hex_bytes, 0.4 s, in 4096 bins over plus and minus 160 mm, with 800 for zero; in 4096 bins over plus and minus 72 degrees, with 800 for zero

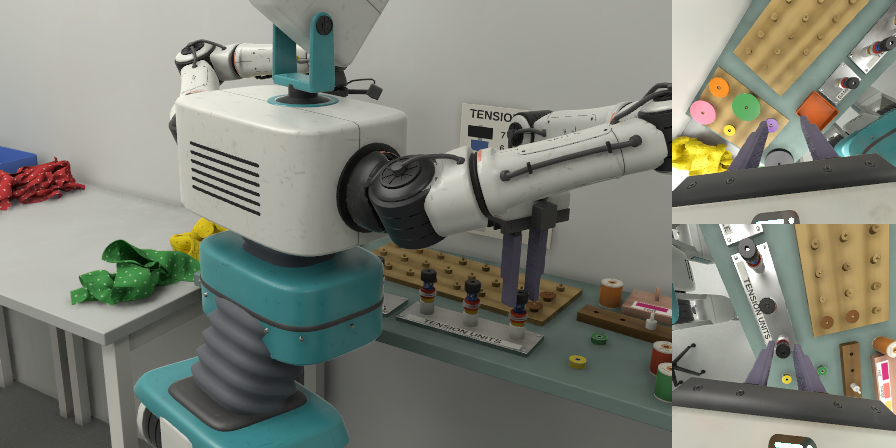R 290 505 1131, 0 100 0, 87 0 50, 34. L -11 433 1421, 0 100 -1, 23 -1 -97, 60. Base. Camera 585, 0 33 95, 100 0 0

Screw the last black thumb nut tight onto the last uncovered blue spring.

7FB7F6801800800800BAF800800800800800800889800800800
